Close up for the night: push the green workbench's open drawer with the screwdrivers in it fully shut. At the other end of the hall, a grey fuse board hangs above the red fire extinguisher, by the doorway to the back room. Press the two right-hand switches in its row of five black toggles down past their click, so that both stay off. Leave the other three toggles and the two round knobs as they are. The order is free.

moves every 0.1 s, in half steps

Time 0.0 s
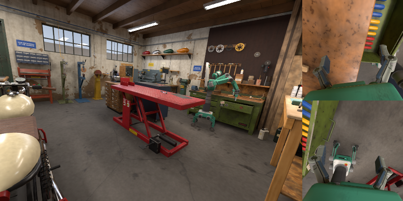C513 R976617925500600500453500412116e914506913 L999601999500600500453500412116e969484999

R498496499 L498496499
Le510508512
Le516510536
R496498500 Le522512555
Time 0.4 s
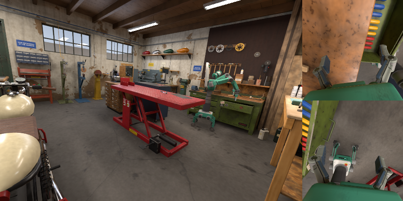C513 R976617925500600500453500412116e914506913 L999601999500600500453500412116e970484999

Le524516561
Le524520561
L496496499e523524562
Le523528562
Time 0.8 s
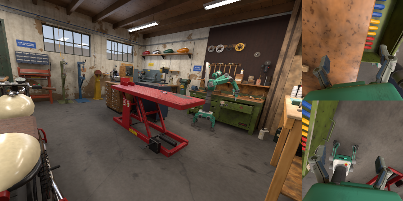C513 R976617925500600500453500412116e914506913 L999601999500600500453500412116e973486999

Le523534562
Le524540565
Le524546565
Le523550562
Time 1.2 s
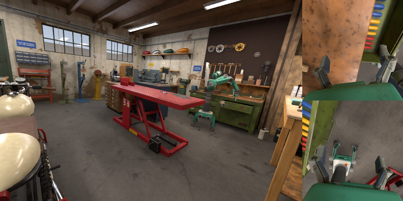C513 R976617925500600500453500412116e914506913 L999601999500600500453500412116e977493999

Le522556560
Le521560557
Le519564552
R494496500 L493498495501500498460e516562542
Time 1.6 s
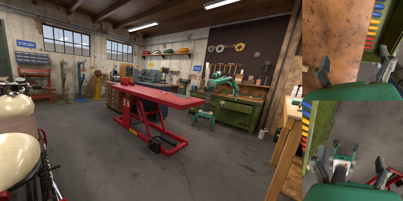C513 R976617925500600500453500412116e914506913 L999601999500600500453500412116e981504999

R470494501 L476498478501496496460e511532511
R440490505 L457498456503494493460e506496472
R412486505499498497500 L441498430507490488500e505474436
R399484506 L431502416509488486460e506470412
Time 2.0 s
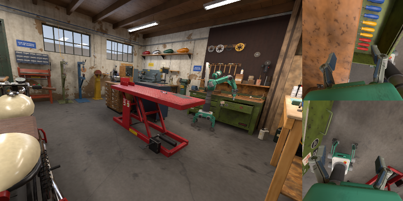C513 R963616926501600499453500412116e910498913 L999601999506600504458506410078e982504999

R395484507499498497500 L432508408508488486460e505474397
R396486509 L438512405508488486460e502480387
R395486511 L441518407508488486460e497490379
R395486511500498500500 L446520406508486486463e491498372
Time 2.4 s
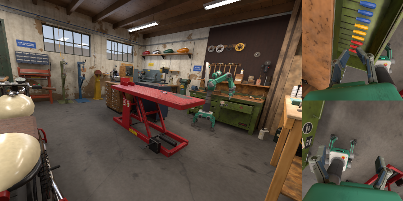C513 R942613928502600499454500411116e902486917 L999605996515598511467515407015e982499999

R396486509 L448526405508486486500e487508373
R398484510498498499500 L453528405506488485500e482518373
R407486509 L455536406506488485500e476530373
R422488509 L459540407508488486500e471540375
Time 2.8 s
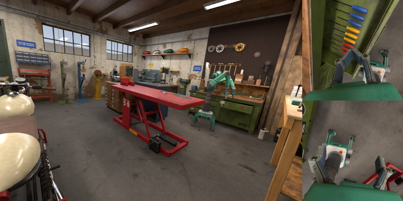C513 R925611930503600498455500411116e895476925 L996611979523596517476522405000e978502999

R454494504500500500500 L460548408508488486500e467554380
L463554411508488486500
L469564418508488486500e466582399
R500496500502500501500 L476568422506488485500e466594410
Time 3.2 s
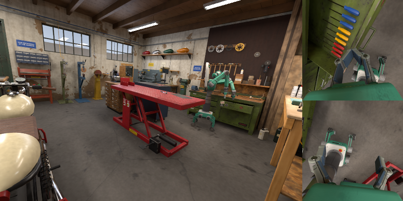C513 R919611930504600498455500411116e894475928 L989622960530592525487530406000e970514999

L483580433506488485500e463608417
L489588444506488485500e459614429
L500592461506488485500e468626449
L510592480506488485500e478630474
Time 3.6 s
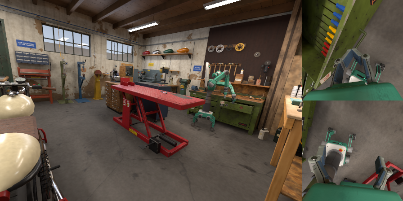C513 R919610930503600498455500411116e893475927 L986643947537587534501536407000e963537994

L524580505505490487500e491612496
L534562524504492489500e496582505
L543534538505496491500e508546514
L545512545505498493500
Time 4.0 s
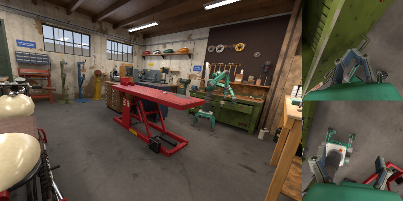C513 R919610930503600498455500411116e894475927 L992654951540583539508540409000e961554994

L550498549505500493500
L555494553505500493500
L569494567507500492500
L574494571507500492500
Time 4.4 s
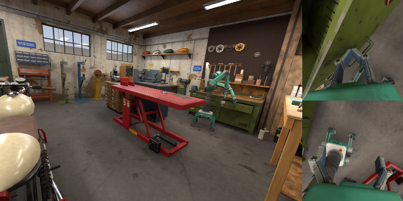C513 R919610930503600499455500411116e893475927 L999654962544579543510543410000e966552998

L573494573508500490500e530502533
L573494573508500490500e529504535
L572494570508500490500e526506533
L572494570507500492500e519502522
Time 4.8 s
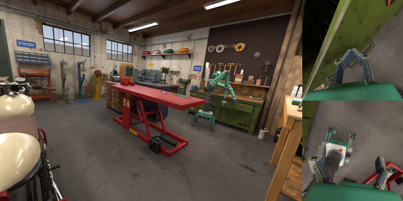C513 R919610930503600499455500411116e894474927 L999654976549574547512547413000e972552999

L567494566507500494500e517502522
L562494562507500494500e517506524
L550496553
L542496546
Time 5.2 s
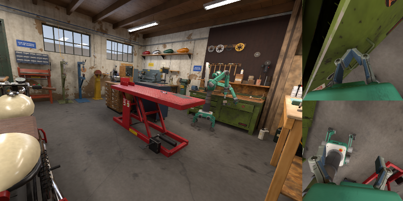C513 R919610930503600498455500411116e894474927 L999654987551571549514549414000e976551999

L533496536
R497498501 L527496530
L521496523
L516496519
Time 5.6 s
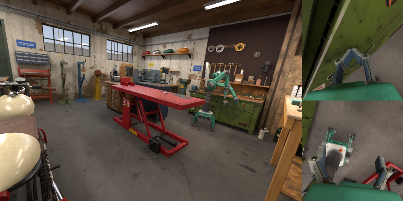C513 R919610930503600498455500411116e894475927 L999654992551571549514549414000e978551999

L513496516
L510496512
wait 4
R497496501
hold
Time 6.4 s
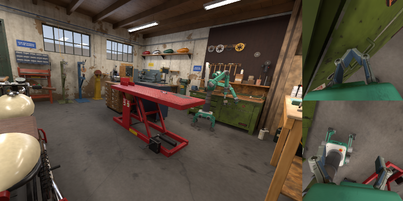C513 R919610930503600498455500411116e894474927 L999654994551571549514549414000e979551999

hold
R499496502
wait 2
R497498501 L475488482494500498500
L449478461491500496540e494470489
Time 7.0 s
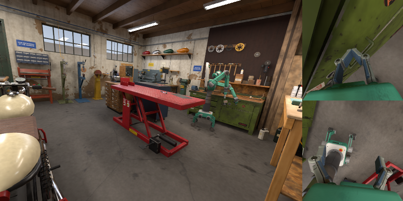C513 R919610931503600498455500411116e893474927 L999653992551571547514547413000e979550999

L423460449486502497540
L415446454484502496540
L414432463482502495540
L414426473482502495540e487410495
